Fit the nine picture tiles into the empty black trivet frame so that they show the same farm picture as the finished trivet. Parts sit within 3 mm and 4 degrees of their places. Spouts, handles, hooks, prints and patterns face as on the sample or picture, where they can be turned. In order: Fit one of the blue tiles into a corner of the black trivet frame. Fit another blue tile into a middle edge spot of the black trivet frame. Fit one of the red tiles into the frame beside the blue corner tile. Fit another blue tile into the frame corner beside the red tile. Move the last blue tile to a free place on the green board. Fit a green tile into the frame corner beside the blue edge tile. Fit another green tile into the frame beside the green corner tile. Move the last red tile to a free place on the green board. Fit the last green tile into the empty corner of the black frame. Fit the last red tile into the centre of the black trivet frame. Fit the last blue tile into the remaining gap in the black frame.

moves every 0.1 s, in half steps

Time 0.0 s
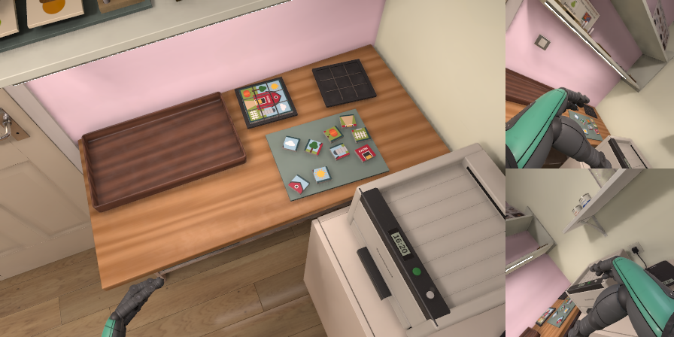C560 R544700227465515592589474538096t515488623i521606624m504606625r487607622l472604602e527764118 L449675278591516539537515408096t515512623i521394624m504394625r487393622l472396602e387751223

hold
R498492499e494498504 L501494498e511498500
R499478497e483488511 L499478497e527490497
R499460497e474472512 L497460497e535474491
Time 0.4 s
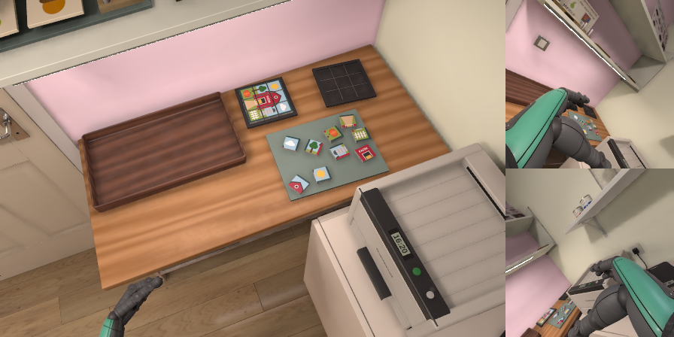C560 R544697227465515592589474538096t515488623i521606624m504606625r487607622l472604602e525763119 L449672278591516539537515408096t515512623i521394624m504394625r487393622l472396602e390750223

R499450497e474458512 L497448497e538462488
R499442497e478454513 L499444497e537454492
R501448498500500500500e483454513 L501448498500500500500e532456492
R502456501e483458507 L501454503e527460489
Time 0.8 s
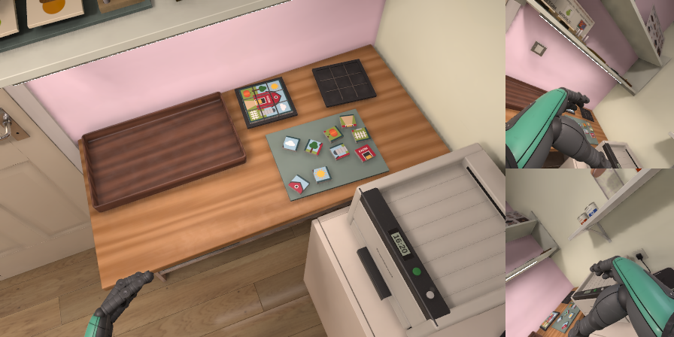C560 R543685226465515592589474538096t515488623i521606624m504606625r487607622l472604602e521754123 L449660277591515539537515408096t515512623i521394624m504394625r487393622l472396602e397740222

R501464503e482458502 L501462503e522462485
R501462503e482458504 L501462503e525462483
R502466501e480460501 L502466501e526466480
R502480501e476466496 L502478501e527474473
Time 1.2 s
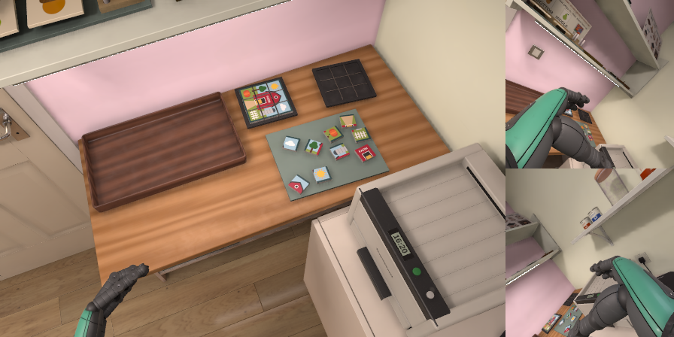C560 R544678227465515592589474538096t515488623i521606624m504606625r487607622l472604602e517745124 L449653278591515539537515408096t515512623i521394624m504394625r487393622l472396602e403732218

Re482484498 L501496503e522490480
Le513500492
hold
hold
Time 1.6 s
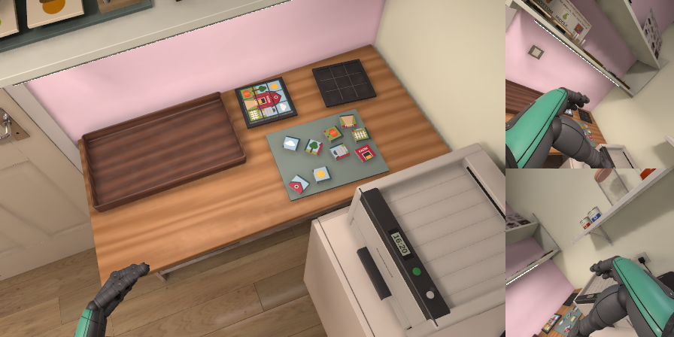C560 R544678227465515592589474538096t515488623i521606624m504606625r487607622l472604602e515743123 L449653278591516539537515408096t515512623i521394624m504394625r487393622l472396602e406732215

hold
L499496497500500500500 B501501499
B503504495
B507510489
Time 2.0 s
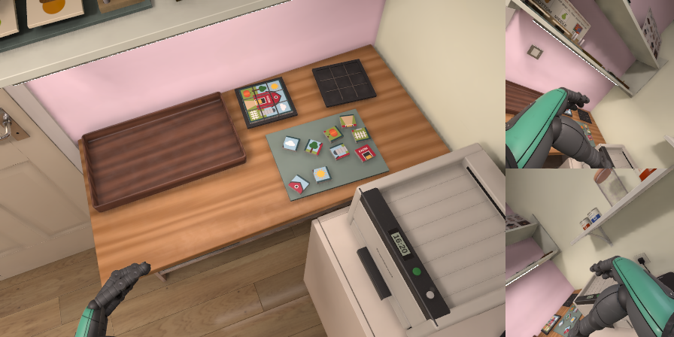C560 R544678227466515593589474537096t515488623i521606624m504606625r487607622l472604602e515743124 L450652279591516539536515408096t515512623i521394624m504394625r487393622l472396602e406731217

B512516482
B517522476
B522527470
B526532464
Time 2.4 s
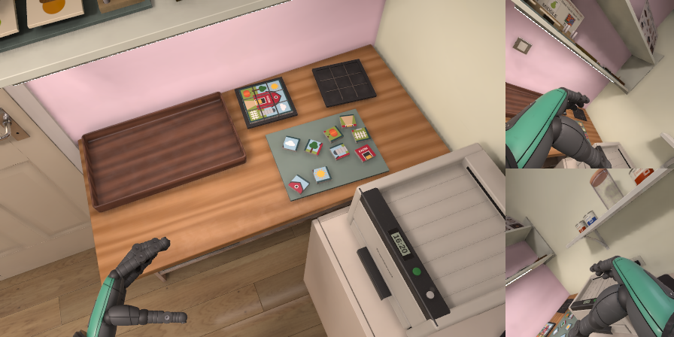C560 R547678231473515595592474530096t515488623i521606624m504606625r487607622l472604602e510743129 L457652290594516532529515406096t515512623i521394624m504394625r487393622l472396602e408731229

B530537458
B533541453
B537545449
B540548445
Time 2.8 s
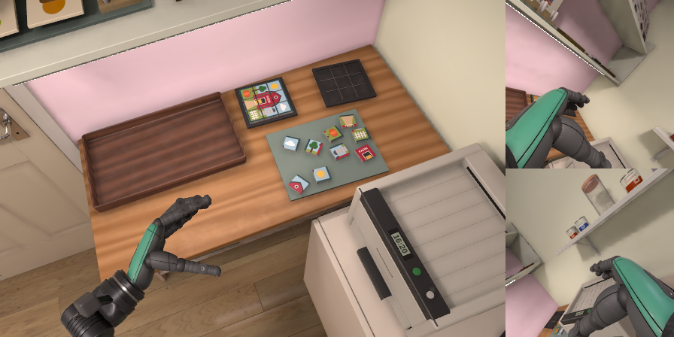C560 R551678236485515598595474519096t515488623i521606624m504606625r487607622l472604602e502743141 L469652306597516520518515403096t515512623i521394624m504394625r487393622l472396602e414731255

B543551441
B544553439
B546554437
L502500501 B547555435
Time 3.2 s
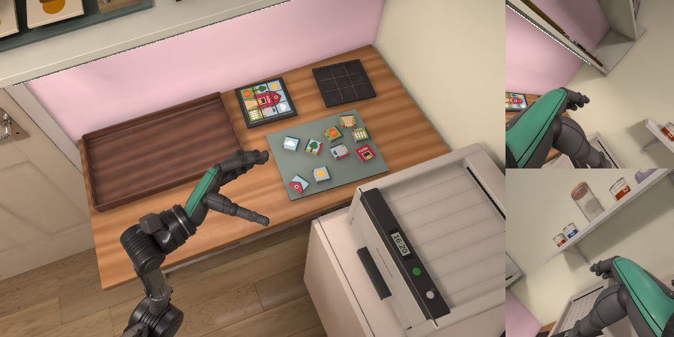C560 R560678245505515599596474499096t515488623i521606624m504606625r487607622l472604602e494743159 L494652330599516500498515401096t515512623i521394624m504394625r487393622l472396602e428731286

B548556434
B547557435
B547556436
B546554437
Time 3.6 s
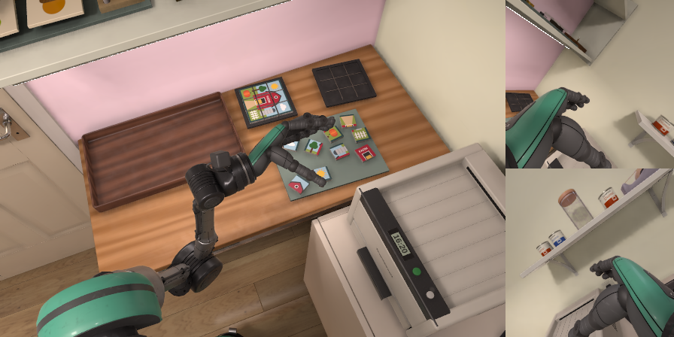C560 R570678251524515596595474481096t515488623i521606624m504606625r487607622l472604602e489743179 L522652347597516481479515403096t515512623i521394624m504394625r487393622l472396602e448731317

B545552439
B542550442
B539548445
B536544449
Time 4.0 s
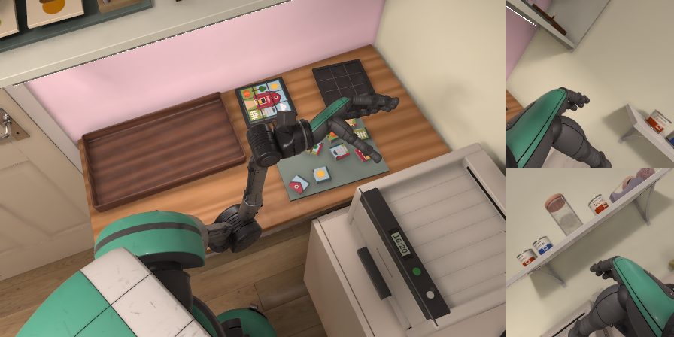C560 R581678254539515591590474465096t515488623i521606624m504606625r487607622l472604602e487743198 L549653357592516465463515408096t515512623i521394624m504394625r487393622l472396602e471731340

B533540454
B529536459
B525532465
B521526470
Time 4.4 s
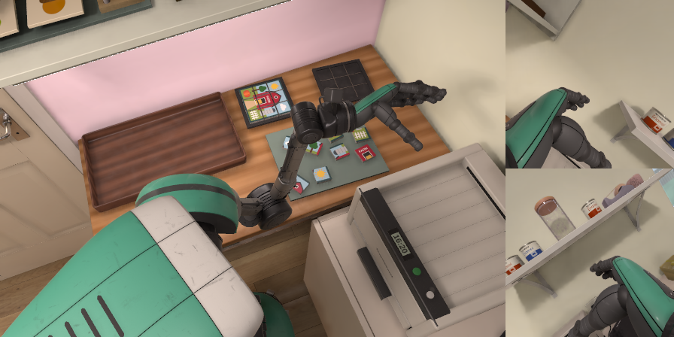C560 R588678256550515585585474455096t515488623i521606624m504606625r487607622l472604602e489743211 L568653362588516454452514413096t515512623i521394624m504394625r487393622l472396602e490731355

B517521477
B512515483
B507510490
hold
